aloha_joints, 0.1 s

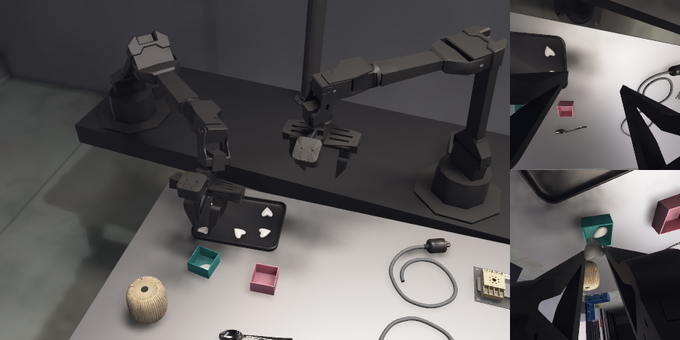R joints 52 45 45 -19 73 50, 488 -27 92, 42 3 -91, -8 100 0, 24. L joints 50 10 83 -1 91 48, 319 168 176, -4 6 -100, 2 100 6, 66. Camera 1096 321 868, -70 -27 -66, -36 93 0
[0.866, 0.180, 1.441, -0.009, 1.588, 0.844, 1.00, 0.905, 0.789, 0.789, -0.331, 1.277, 0.875, 0.36]

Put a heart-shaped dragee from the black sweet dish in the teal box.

[0.866, 0.180, 1.441, -0.009, 1.588, 0.844, 1.00, 0.897, 0.820, 0.799, -0.366, 1.176, 0.816, 0.35]
